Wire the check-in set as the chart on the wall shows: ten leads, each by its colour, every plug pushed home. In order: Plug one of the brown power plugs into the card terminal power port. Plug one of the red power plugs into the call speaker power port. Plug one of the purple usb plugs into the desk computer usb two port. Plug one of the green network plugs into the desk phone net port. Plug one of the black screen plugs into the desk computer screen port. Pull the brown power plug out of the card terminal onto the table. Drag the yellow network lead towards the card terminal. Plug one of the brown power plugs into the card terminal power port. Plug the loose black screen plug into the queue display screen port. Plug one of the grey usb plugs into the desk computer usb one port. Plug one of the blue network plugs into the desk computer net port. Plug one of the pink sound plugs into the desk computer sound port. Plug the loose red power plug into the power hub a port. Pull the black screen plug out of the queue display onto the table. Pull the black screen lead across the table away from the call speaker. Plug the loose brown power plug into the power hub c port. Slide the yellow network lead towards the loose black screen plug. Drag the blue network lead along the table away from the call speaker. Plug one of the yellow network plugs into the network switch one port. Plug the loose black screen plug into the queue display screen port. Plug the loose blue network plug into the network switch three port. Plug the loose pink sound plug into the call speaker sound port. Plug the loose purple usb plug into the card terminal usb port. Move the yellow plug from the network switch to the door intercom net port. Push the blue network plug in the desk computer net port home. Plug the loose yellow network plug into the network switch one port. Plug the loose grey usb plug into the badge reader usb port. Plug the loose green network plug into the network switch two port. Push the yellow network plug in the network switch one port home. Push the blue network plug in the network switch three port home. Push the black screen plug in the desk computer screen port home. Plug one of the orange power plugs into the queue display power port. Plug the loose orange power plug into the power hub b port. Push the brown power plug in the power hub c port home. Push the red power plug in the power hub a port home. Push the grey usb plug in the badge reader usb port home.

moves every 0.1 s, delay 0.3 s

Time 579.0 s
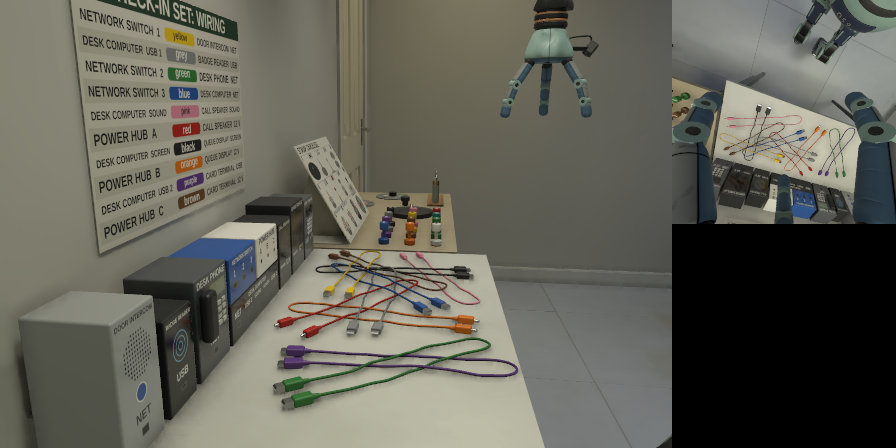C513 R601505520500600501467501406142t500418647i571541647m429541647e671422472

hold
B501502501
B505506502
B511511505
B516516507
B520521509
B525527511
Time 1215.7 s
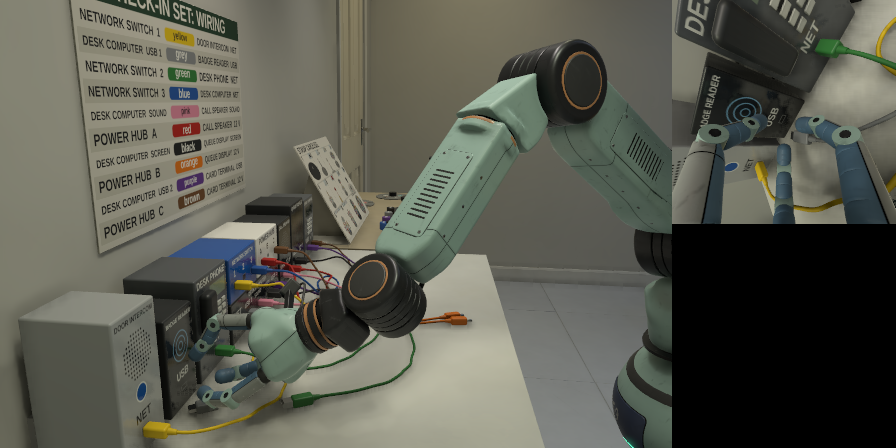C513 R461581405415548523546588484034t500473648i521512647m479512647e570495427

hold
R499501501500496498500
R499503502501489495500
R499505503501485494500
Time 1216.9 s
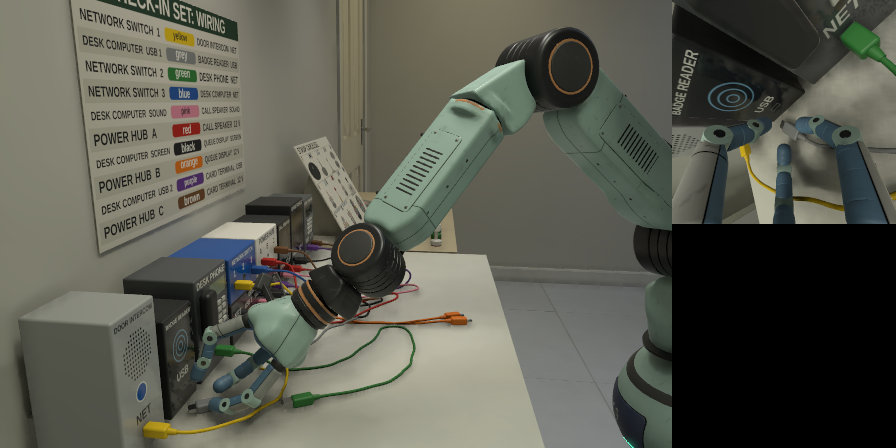C513 R459587405424563489563577511033t500475647i521512647m479512647e569492438

R497502500500498499500t500502500i499499500m502499500
R498502500t500506500i495497500m505497500
R500503499
R500503499t500506500i495497500m505497500
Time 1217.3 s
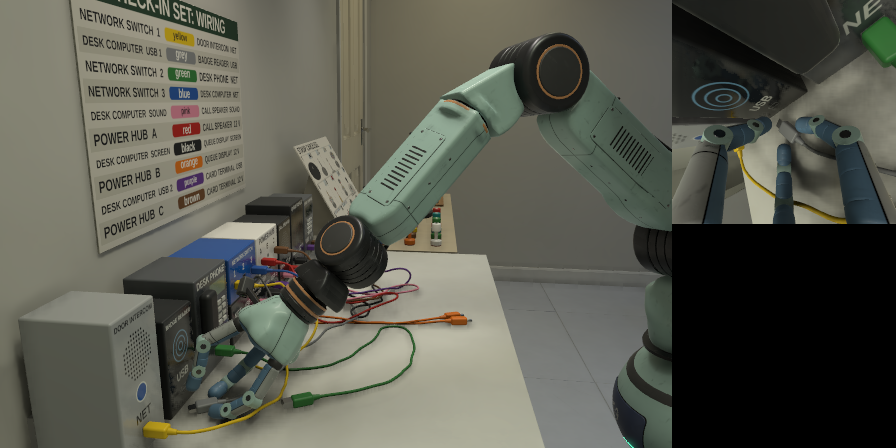C513 R458589405428567482565574517032t500476647i521512647m480512647e568493439

R500504500t500506500i495497500m505497500
R500504500t500506500i495498500m505498500
R500504500t500506500i500502500m501501500
R499504500t500506499
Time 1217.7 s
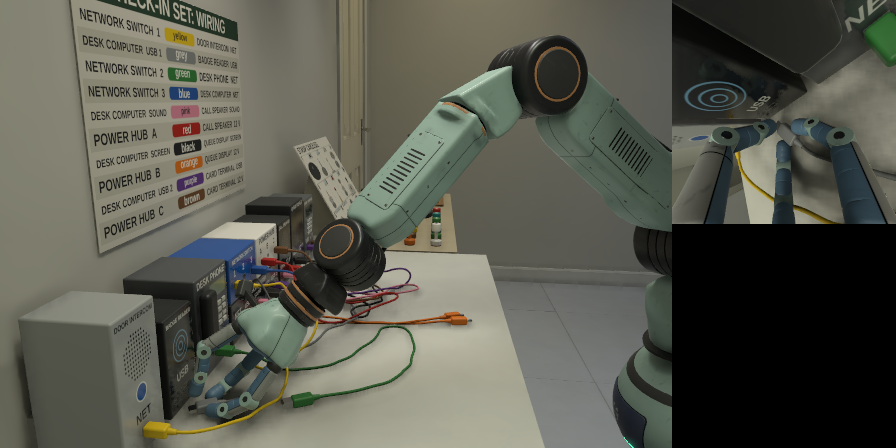C513 R458590405428567482565574517018t500484647i516507647m485507647e567494439

R499505500t500506500
Rt500505500
Rt500502498i496501499m505501498
Rt500506495i490498496m511497495
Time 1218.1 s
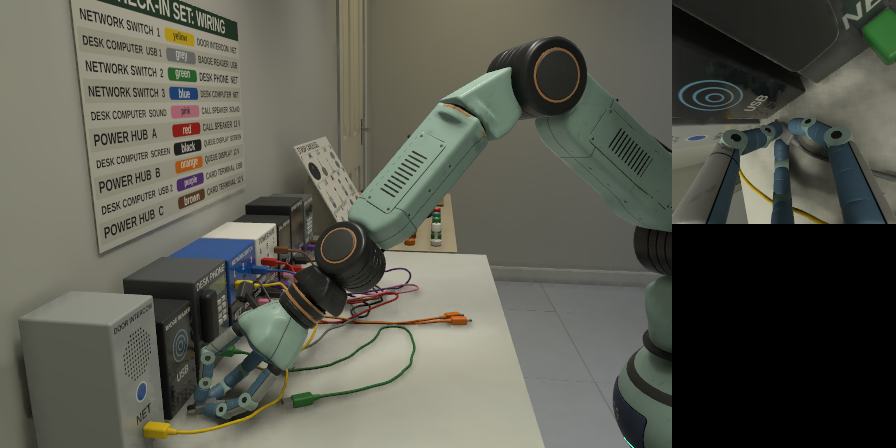C513 R458590405428567482565574517012t500491647i515505646m485505646e567494439

Rt500511493i484494492m517494491
Rt500512493i483495491m518494491
Rt500511494i484495492
hold
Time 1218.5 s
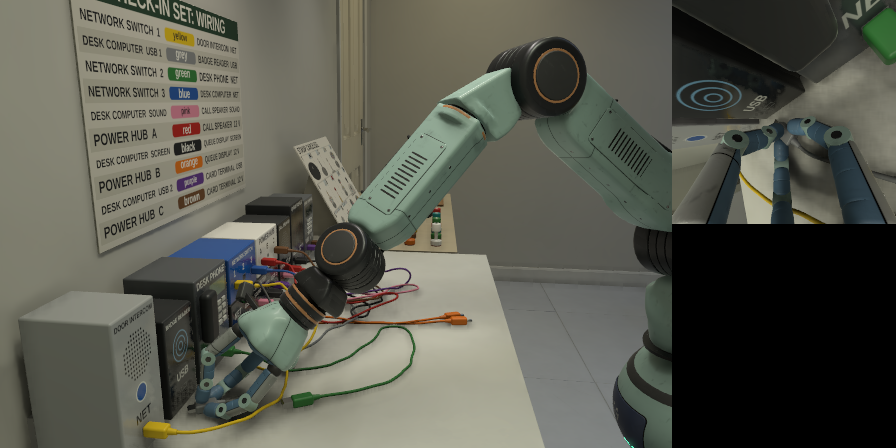C513 R458591405428567482565574517009t500493645i514504645m486504645e567494439

hold
R500500500
R500497500500501500500
R500494499500506501500
R502492499500512502500t500507496i483495491m518494490
R503492499500516503500
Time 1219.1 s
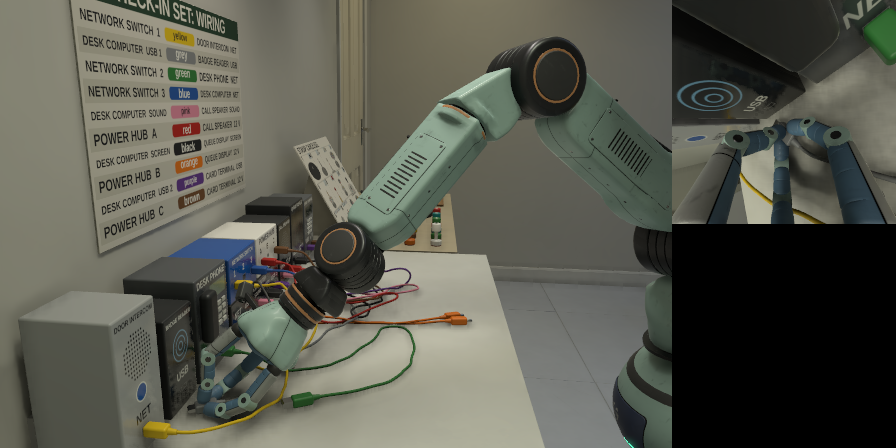C513 R458590405428567482565574516007t500495644i514505645m486505646e567494439

R503493500500518503500t500505498i482494491m519493490
R503495500500519503500
R502496499500519503500
R501497499501518503500
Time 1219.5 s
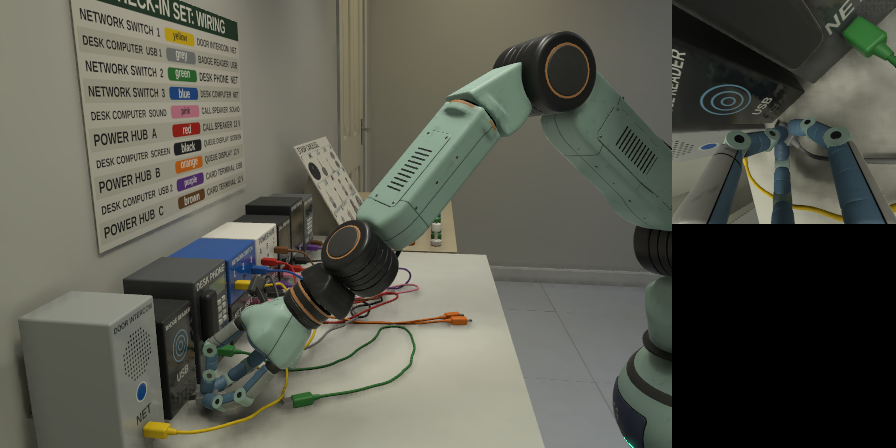C513 R459586405423563501563577499007t500496644i514505646m486505646e569493435

R500499499501515503500i481495489m519494489
R499500499500510502500
R498499499500506501500
R499500500t500504498i482496491m518494490
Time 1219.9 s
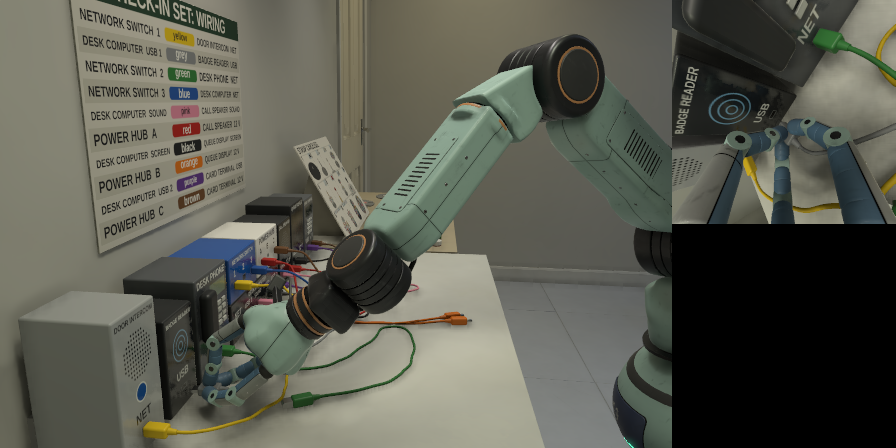C513 R459585405423560520558580485006t500496644i514505646m487505646e568496429

hold
R500500500500501501500
Ri481496490m519494489
R500500500500500500500
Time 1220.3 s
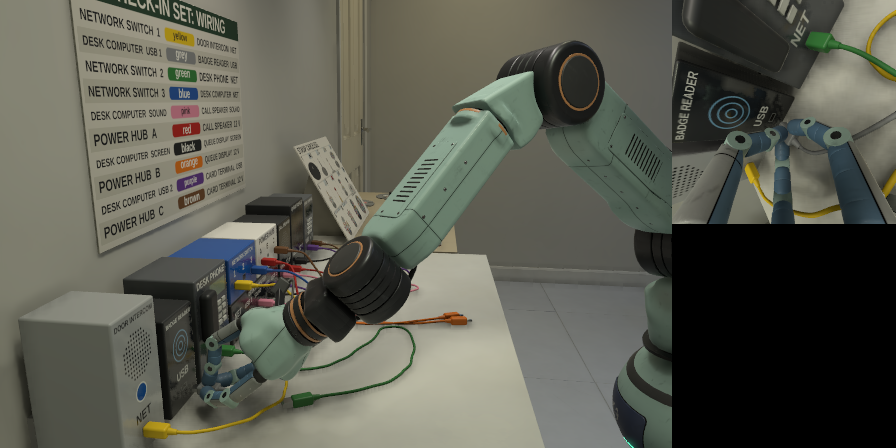C513 R459585405423560522557580483007t500496644i514505646m487505646e568497428

Rm519495490
Rt500503498
hold
hold
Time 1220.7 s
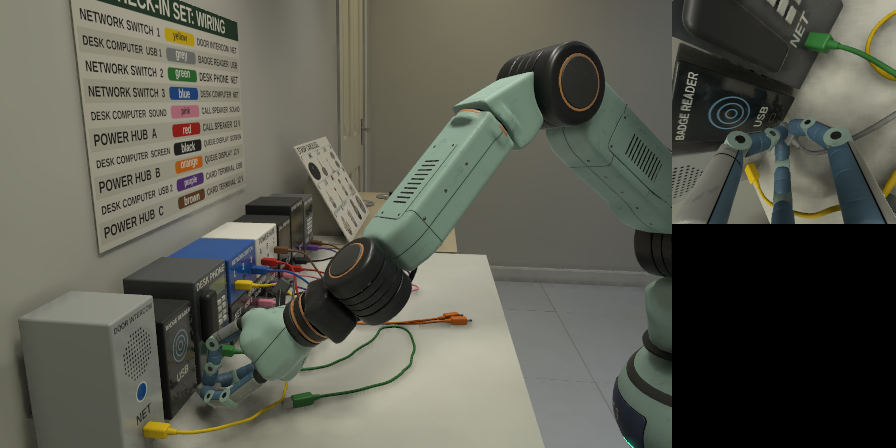C513 R459585405423560523557580482007t500496644i514505646m487505646e568497427

R499498500i480497490
R497496501
R496497502501501501500t500503499
R496499502m520495489
